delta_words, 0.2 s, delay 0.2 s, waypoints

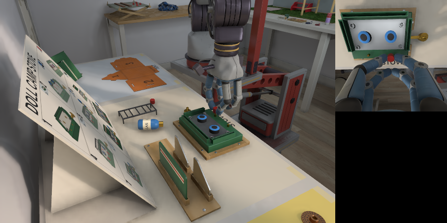R 137 335 585, 0 100 1, -44 0 90, 12, tips 18 -14 147, 18 14 147, -18 8 144, -18 -6 144. Base. Camera 393, -2 51 86, 100 4 0

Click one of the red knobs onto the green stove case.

R left 1 down 2 tipaway 0 close 12t500506498i500491497m500499499r500500500 B500501500
